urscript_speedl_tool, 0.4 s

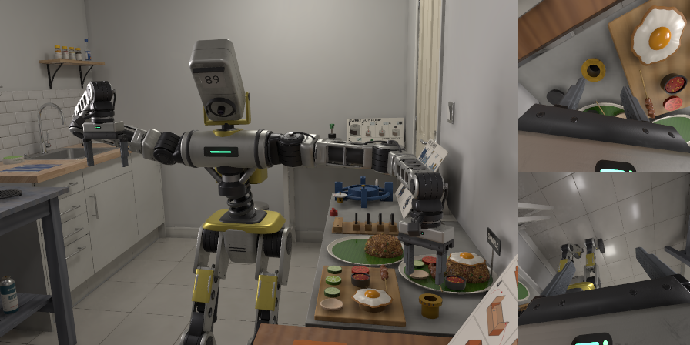R -462 209 1318, 0 100 0, -95 0 30, 110. L 366 444 969, 0 100 1, -65 0 76, 64. Base. Camera 534, -1 19 98, 100 4 0

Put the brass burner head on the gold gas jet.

speedl(in_tool([0.000, 0.000, 0.000, 0.00, 0.00, 0.00]), a=5) # right
rq_move(0) # right
speedl(in_tool([0.021, -0.052, 0.028, 0.00, 0.00, 0.02]), a=5) # left
rq_move(106) # left
set_base([0.000, 0.000, 0.000])
